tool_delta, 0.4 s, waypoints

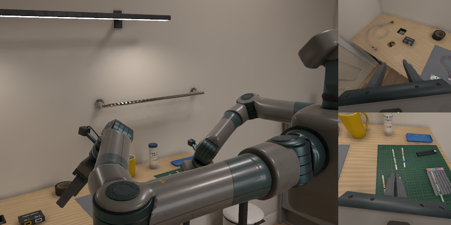R 74 622 1360, -26 77 59, 92 0 40, 5. L -302 453 895, -62 77 16, 24 0 97, 60. Camera 639, 0 22 98, 100 1 0

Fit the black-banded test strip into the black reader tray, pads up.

R495499499500531500502 L500500500
